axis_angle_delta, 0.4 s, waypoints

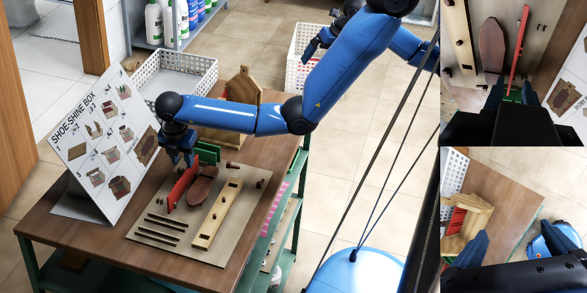R 398 -185 201, 42 4 -91, -56 -78 -29, 94. L 519 383 116, 5 -26 -96, 98 21 0, 34. Base. Camera -273 1386 1152, 44 -66 -61, -83 -56 1

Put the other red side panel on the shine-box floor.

right position: 0.0 0.0 0.0
left position: -0.6 0.8 -0.5; rotation: 0.97 0.23 0.07 0.3
base: 0.0 0.0 0.0
